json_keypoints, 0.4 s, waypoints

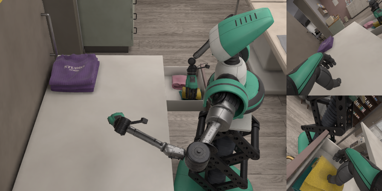R 215 -302 733, 2 -3 -100, -27 96 -4, 54, tips 14 13 124, 21 81 125, 4 82 126, -13 82 121, -28 84 109. L 505 313 975, 11 -18 -98, -50 84 -21, 46, tips 15 -16 124, 21 -77 125, 4 -77 125, -13 -78 122, -27 -80 109. Base. Camera 134 1310 2139, 19 -72 -67, -97 -26 1
{"right": {"points": [212.8, -298.6, 852.7, 225.1, -337.9, 734.2, 205.5, -266.9, 731.5], "thumb": [14.3, 12.9, 124.1], "index": [20.7, 81.4, 125.1], "middle": [4.3, 81.8, 125.7], "ring": [-12.7, 81.9, 121.5], "little": [-27.9, 84.2, 109.4]}, "left": {"points": [492.3, 334.7, 1092.5, 488.9, 340.8, 968.2, 522.1, 285.2, 982.2], "thumb": [15.0, -15.9, 123.9], "index": [20.6, -77.0, 125.2], "middle": [4.2, -77.3, 125.2], "ring": [-12.5, -77.6, 121.7], "little": [-27.3, -79.7, 108.9]}, "base": [0.0, 0.0, 0.000]}

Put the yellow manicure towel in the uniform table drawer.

{"right": {"points": [184.6, -325.7, 943.5, 188.6, -356.8, 821.9, 181.3, -283.5, 825.3], "thumb": [15.4, 12.7, 124.2], "index": [20.9, 81.6, 125.2], "middle": [4.5, 82.4, 125.4], "ring": [-12.4, 81.2, 122.1], "little": [-28.6, 83.5, 108.9]}, "left": {"points": [492.3, 335.0, 1092.4, 488.9, 341.0, 968.1, 522.0, 285.4, 982.1], "thumb": [14.9, -16.1, 123.9], "index": [20.9, -77.6, 125.0], "middle": [4.2, -78.0, 125.1], "ring": [-12.5, -77.8, 121.7], "little": [-27.6, -79.8, 108.9]}, "base": [0.1, 0.0, 0.000]}
